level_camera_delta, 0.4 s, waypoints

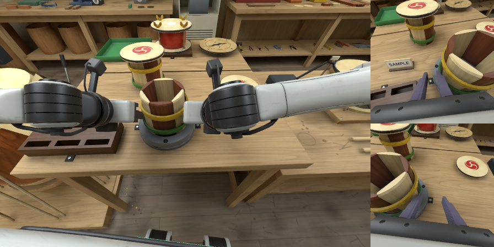R 53 334 318, -6 75 65, 100 6 2, 64. L -166 334 325, 9 75 66, 100 -6 -7, 28. Base. Head 6 49. Camera 403, 0 76 65, 100 0 0

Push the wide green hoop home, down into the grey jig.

R486523499500496503504 L515524498499505497504 B500500500
